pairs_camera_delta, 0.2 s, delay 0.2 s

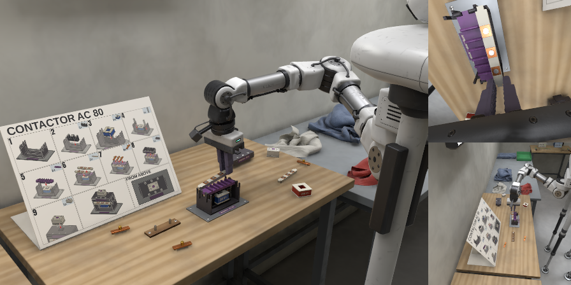R 34 73 1197, 9 89 46, -69 -28 67, 13. Base. Camera 1465, 2 -93 -37

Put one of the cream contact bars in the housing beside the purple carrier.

position x=+0 y=+10 z=+4 grip=-5 | base forward=+0 left=+0 turn_left=+0.0
